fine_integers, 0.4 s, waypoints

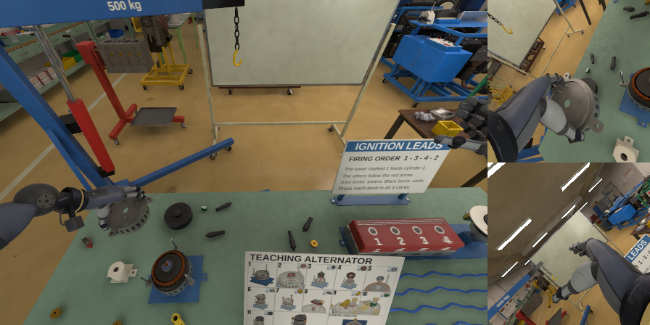R 419 -406 1401, 77 63 6, 60 -76 25, 96, tips 15 -12 123, 21 106 124, 4 106 125, -13 107 122, -28 104 102. L 460 372 1041, 1 0 -100, -78 62 0, 96, tips 15 13 121, 21 -119 115, 4 -119 117, -13 -115 117, -28 -112 97. Base. Camera 131 -2 1604, 69 -2 -72, -3 -100 0
41915,-40635,140135,-17456,-8896,-20425,9600,1493,-1203,12307,2112,10564,12424,394,10632,12533,-1255,10667,12163,-2816,10435,10223,45953,37180,104150,-13639,28236,0,9600,1457,1252,12138,2110,-11941,11535,406,-11939,11662,-1319,-11478,11662,-2813,-11210,9675,0,0,0

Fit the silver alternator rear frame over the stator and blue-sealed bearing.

41867,-40664,140141,-17453,-8894,-20430,9600,1492,-1200,12307,2112,10562,12425,393,10631,12533,-1256,10666,12164,-2816,10434,10224,41918,33232,104356,-9183,30080,-15,9600,1356,-2449,12342,2005,-9753,12242,464,-10812,11897,-1271,-10889,11861,-2791,-11240,9625,1,4,-1
